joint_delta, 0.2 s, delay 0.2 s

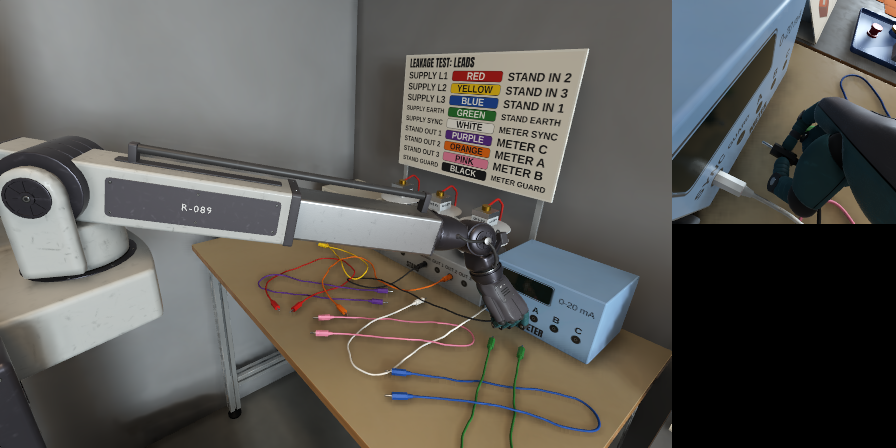R joints 36 78 251 -15 -55 81, 695 -491 37, 39 20 -90, -19 -94 -29, 0, tips 18 36 105, 20 59 103, 7 32 69, -8 28 63, -17 31 56. Torso joints 702. Base. Camera -77 -676 557, 69 62 -38, 67 -74 1

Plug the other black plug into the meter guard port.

R498500499499500503500t501509495i501492495m500500500r499500498l500500501 B500500500
